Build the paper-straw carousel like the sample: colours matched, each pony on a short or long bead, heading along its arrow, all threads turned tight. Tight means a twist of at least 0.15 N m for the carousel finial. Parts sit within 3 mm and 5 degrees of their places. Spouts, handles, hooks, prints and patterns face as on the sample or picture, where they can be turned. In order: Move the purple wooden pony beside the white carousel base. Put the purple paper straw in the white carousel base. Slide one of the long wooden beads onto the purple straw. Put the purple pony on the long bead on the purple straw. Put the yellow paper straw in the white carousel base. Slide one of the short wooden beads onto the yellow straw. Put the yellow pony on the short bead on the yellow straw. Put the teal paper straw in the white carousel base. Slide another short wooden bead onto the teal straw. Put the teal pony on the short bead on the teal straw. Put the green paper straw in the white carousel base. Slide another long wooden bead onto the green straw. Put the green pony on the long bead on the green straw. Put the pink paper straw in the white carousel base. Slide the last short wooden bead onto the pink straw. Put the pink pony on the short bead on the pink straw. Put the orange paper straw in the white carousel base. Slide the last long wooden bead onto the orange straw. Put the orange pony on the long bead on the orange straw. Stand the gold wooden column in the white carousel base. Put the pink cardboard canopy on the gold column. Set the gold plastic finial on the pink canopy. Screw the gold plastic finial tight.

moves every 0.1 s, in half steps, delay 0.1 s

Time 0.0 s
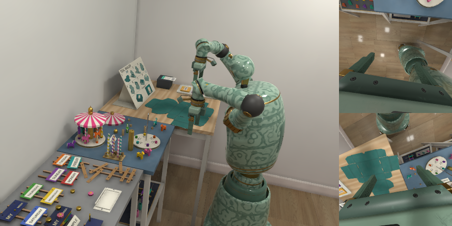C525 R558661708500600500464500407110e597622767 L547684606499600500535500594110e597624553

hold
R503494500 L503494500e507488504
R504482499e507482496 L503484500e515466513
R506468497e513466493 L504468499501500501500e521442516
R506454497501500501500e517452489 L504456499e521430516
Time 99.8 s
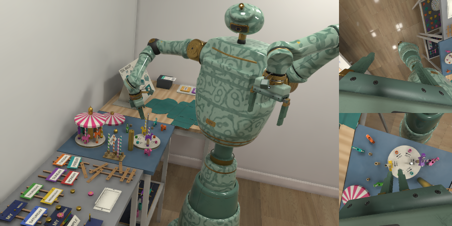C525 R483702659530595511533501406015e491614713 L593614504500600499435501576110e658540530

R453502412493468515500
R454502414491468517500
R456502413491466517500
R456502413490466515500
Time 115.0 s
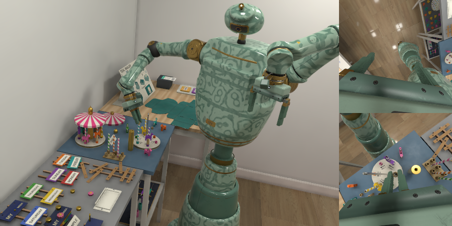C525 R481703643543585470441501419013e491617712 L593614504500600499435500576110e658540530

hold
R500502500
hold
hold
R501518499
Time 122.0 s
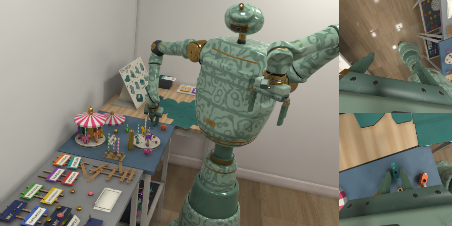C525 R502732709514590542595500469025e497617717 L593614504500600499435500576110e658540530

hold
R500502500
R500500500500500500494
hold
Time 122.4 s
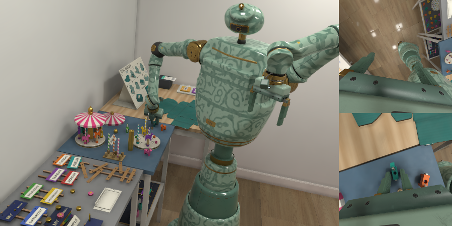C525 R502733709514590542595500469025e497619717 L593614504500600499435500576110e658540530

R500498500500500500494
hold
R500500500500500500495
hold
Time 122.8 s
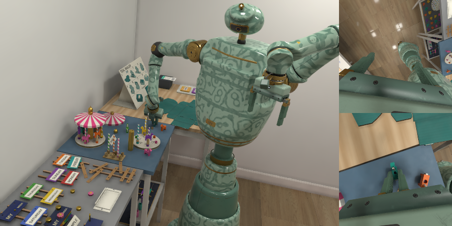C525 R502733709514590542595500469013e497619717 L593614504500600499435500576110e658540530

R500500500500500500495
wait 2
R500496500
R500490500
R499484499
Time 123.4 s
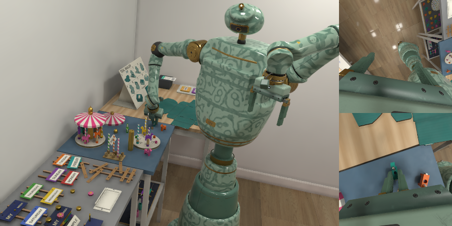C525 R502733709514590542595500469013e497618717 L593614504500600499435500576110e658540530

R499478496500504500500
R495472489500514500500
R491468481500522500500
R488466473500530500500
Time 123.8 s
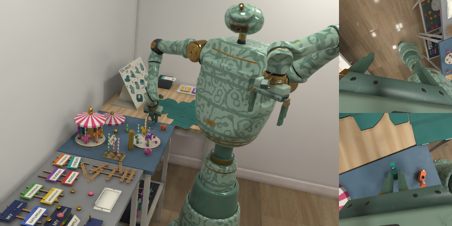C525 R501728707517590541593500463013e496615717 L593614504500600499435500576110e658540530

R487464469500536500500
R485464464500538500500
R484464466500538500500
R484464466500538500500
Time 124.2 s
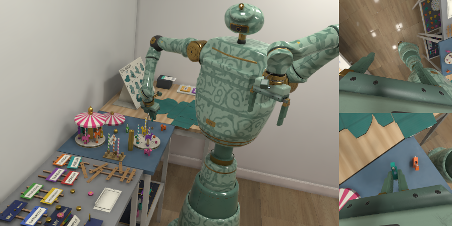C525 R499720700526590536580500441013e495610717 L593614504500600499435501576110e658540530

R485464464499540499500
R484464463499540499500
R483464464500538500500
R483464464500538500500
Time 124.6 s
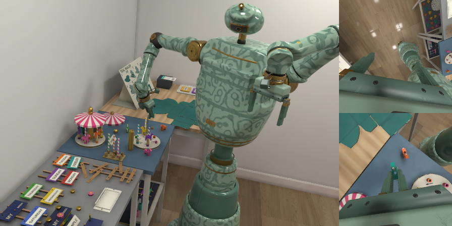C525 R495713693536590527560500420013e494606717 L593614504500600499435501576110e658540530

R484464463500538500500
R484464463500538500500
R483464464500538500500
R483464464499538499500
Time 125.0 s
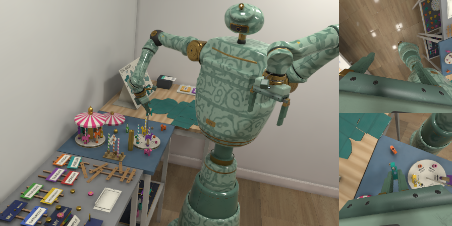C525 R492705685541590517536501407013e494602717 L593614504500600499435501576110e658540530

R481466463499540499500
R481468463500540500500
R481474463500538500500
R481484463500538500500
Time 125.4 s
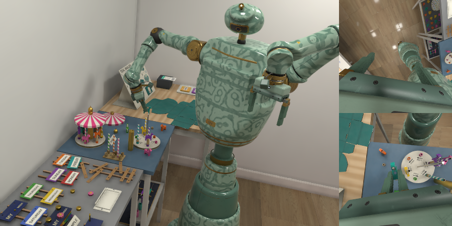C525 R488698677544590504508501400013e494599717 L593614504500600499435501576110e658540530

R480492461500538500500
R481496463500538500500
R481498463499540501500
R481500463499540501500
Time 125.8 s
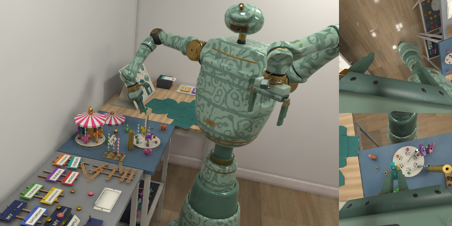C525 R484696669544590492480501402013e494600717 L593614504500600499435500576110e658540530

R480502464500538500500
R478502463499538499500
R478502463500538500500
R478502463499538501500
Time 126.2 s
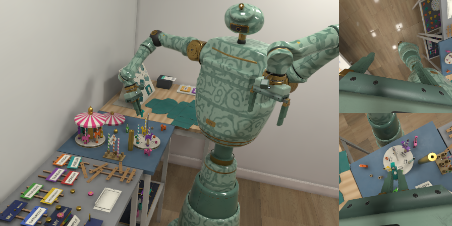C525 R479697661540589480453501412013e493602716 L593614504500600499435500576110e658540530

R478502463499538501500
R480502467500536500500
R482504473500532500500
R488504481500522500500
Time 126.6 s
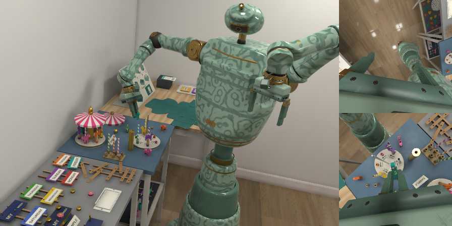C525 R475698654533590470431502428013e493605716 L593614504500600499435500576110e658540530

R495502489500512500500
R497500494
hold
hold
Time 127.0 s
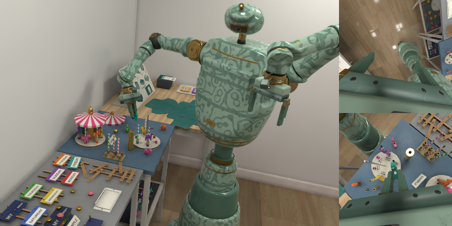C525 R473698651531590468425502433013e492606715 L593614504500600499435500576110e658540530

R501500501
R503500500
R512500489
R522500477
R528500471
R525500474499500501500
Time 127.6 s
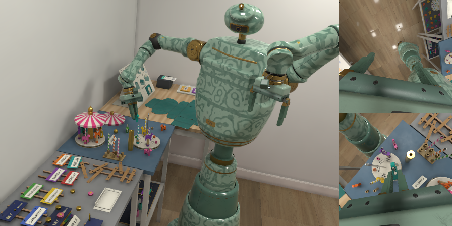C525 R476698649531590468425502433013e492607715 L593614504500600499435501576110e658540530

R517502481
R512504489
R507512496
R503522500
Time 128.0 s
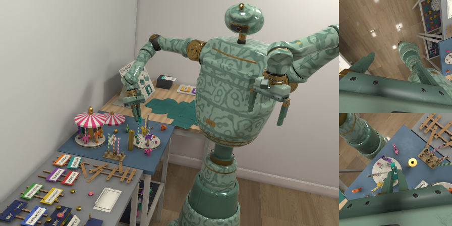C525 R480699645530590467425501433013e492609715 L593614504500600499435500576110e658540530

R500524500
R500520500
R500514500
R500510500
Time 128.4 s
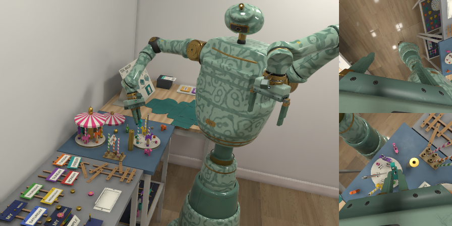C525 R480703645530590467425501433013e492612714 L593614504500600499435500576110e658540530

hold
hold
R500500500
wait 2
R503502497
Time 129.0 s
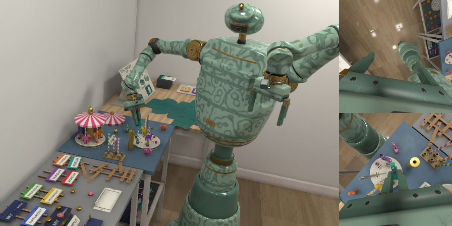C525 R480705645530590467425501433013e492613714 L593614504500600499435500576110e658540530

R503508494
R503520494
R501532499e496520490
R500548500
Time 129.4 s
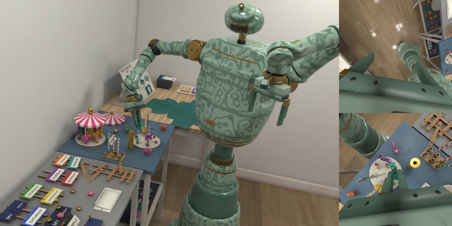C525 R480707644530590467425501433013e492615713 L593614504500600499435500576110e658540530

R500560500
R503564500
R501558501
R500544500
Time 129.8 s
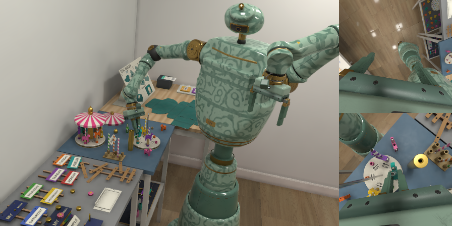C525 R480719644531589467425501433013e492624710 L593614504500600499435500576110e658540530

R500532500
R500518500
R500508500
R499502501
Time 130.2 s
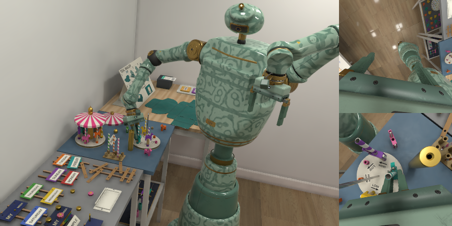C525 R481726644530589467425501433013e493629708 L593614504500600499435500576110e658540530

hold
hold
R500500500500500500510
R500500500500500500507
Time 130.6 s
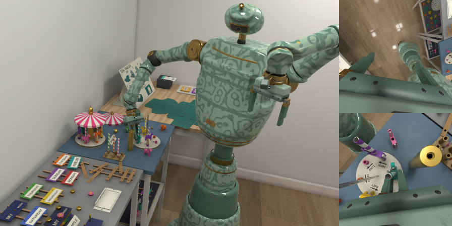C525 R480726644530590467425501433013e493629708 L593614504500600499435500576110e658540530

hold
hold
R500498500
R500486500
R500470500
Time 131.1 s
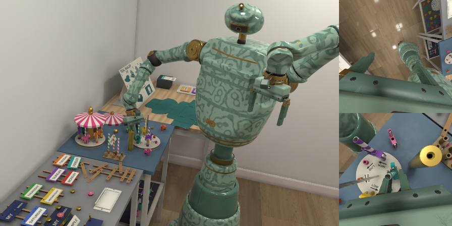C525 R480726644530589467425501433020e493629708 L593614504500600499435500576110e658540530

R500444500
R500422500
R501412501
R500416500501500499495
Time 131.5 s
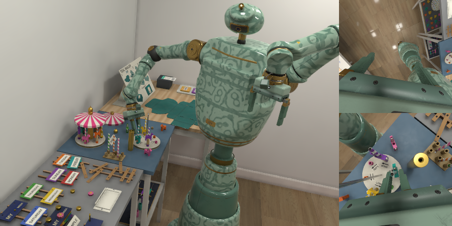C525 R480716644530590467425501433020e492621711 L593614504500600499435501576110e658540530

R497436497
R490460493503498503500
R472480479507496507500
R453492465512492510500
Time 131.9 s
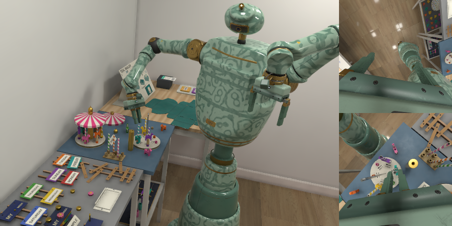C525 R479702643529590469426501433015e492612714 L593614504500600499435501576110e658540530

R435502452517488515500
R421506443519486520500
R414506438522486523500
R413506437522486523500
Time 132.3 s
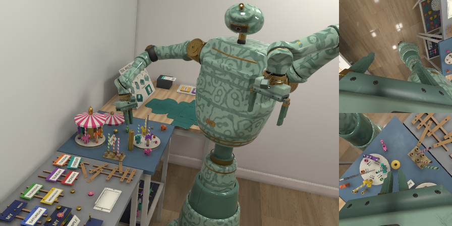C525 R466702634522596481431501427015e487624704 L593614504500600499435501576110e658540530

R417508438521486525500
R424508446518488525500
R440508457512490519500
R461506471510494513500
